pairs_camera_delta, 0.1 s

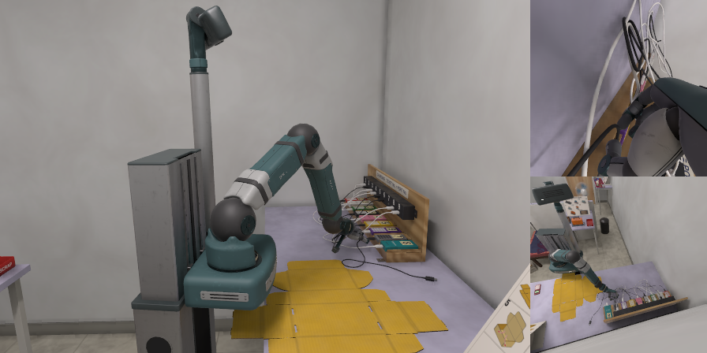R 398 248 1428, 87 45 20, -12 -20 97, 8, tips 18 30 106, 18 64 108, 6 44 74. Base. Camera 580, -3 -98 -20

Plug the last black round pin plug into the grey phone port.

position x=+0 y=+1 z=+0 rotation rx=-0.1 ry=-0.2 rz=-0.2 grip=+1 thumb thumb_x=+0 thumb_y=+0 thumb_z=+1 index index_x=+0 index_y=+0 index_z=+0 middle middle_x=+0 middle_y=+0 middle_z=+0 | base forward=+0 left=+0 turn_left=+0.0
